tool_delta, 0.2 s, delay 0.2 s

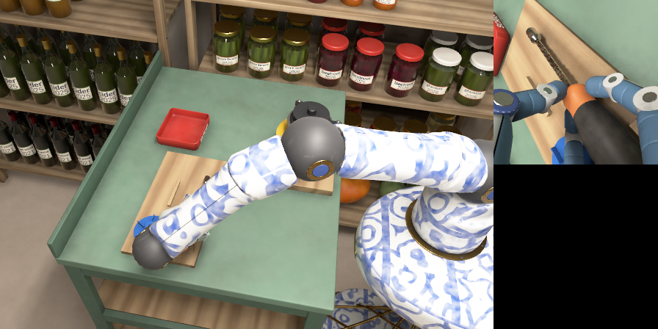R -102 833 603, 15 65 74, -14 76 -64, 21, tips 0 -17 146, 19 7 145, -16 7 146. Base. Camera 879, 2 73 68, 100 -3 0

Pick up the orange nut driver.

R500430482462501500486t500511495i484494492m515493492 B500500500
